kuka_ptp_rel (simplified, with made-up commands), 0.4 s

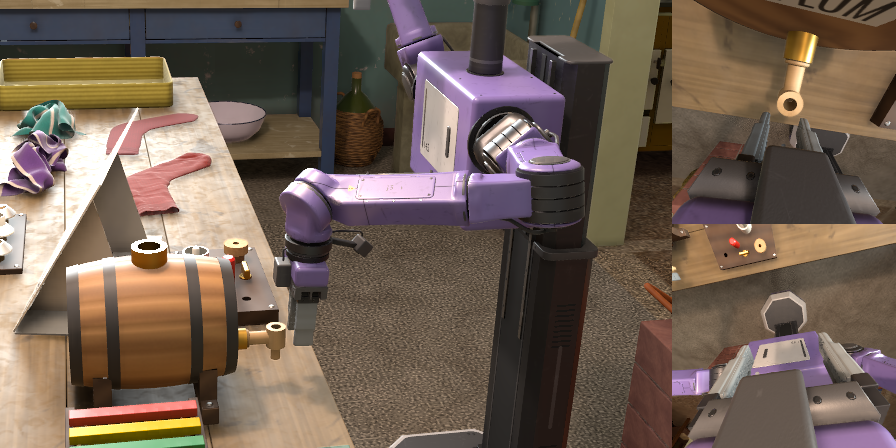R joints 160 20 79 81 96 146 -170, 290 -40 500, 0 0 -100, 0 -100 0, 94. L joints 140 77 36 108 -55 -94 54, 464 408 87, 5 -1 -100, -1 -100 1, 40. Torso joints 659. Camera 775 1875 874, -22 -90 -38, -97 22 4

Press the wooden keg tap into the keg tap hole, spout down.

L: PTP_REL {A1 0.05, A2 0.21, A3 0.01, A4 0.11, A5 -0.22, A6 0.07, A7 -0.01}
L: GRIP(2.5)
